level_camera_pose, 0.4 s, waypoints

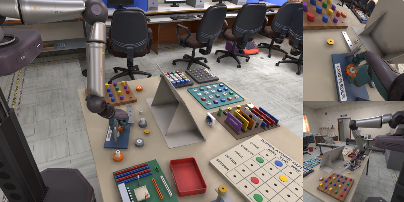R -137 714 790, 0 100 0, 67 0 74, 37, tips 15 19 124, 24 71 126, 6 71 126, -10 40 62, -21 39 57. Camera 749, 2 57 82, 100 -4 0
R466679448500600500567500574037t500500500i500500500m500500500r500500500l500500500

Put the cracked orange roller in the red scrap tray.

R466664448500600500567500574022t501512498i499494499m500494498r500500496l500500497
